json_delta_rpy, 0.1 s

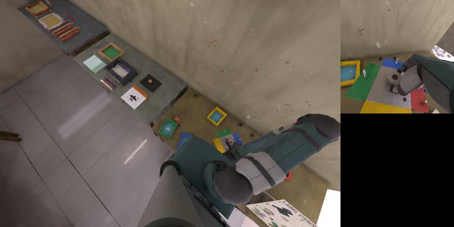R 356 -57 1025, 30 30 -91, 68 -73 -1, 19, tips 15 22 124, 15 69 125, 6 45 63. Base. Camera -17 210 1892, 27 24 -93, 66 -75 0

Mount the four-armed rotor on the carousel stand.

{"arm": {"position": {"x": -3.6, "y": -15.5, "z": -0.2}, "rotation": {"roll": 0.0, "pitch": -0.1, "yaw": -3.0}, "grip": 0.04}}
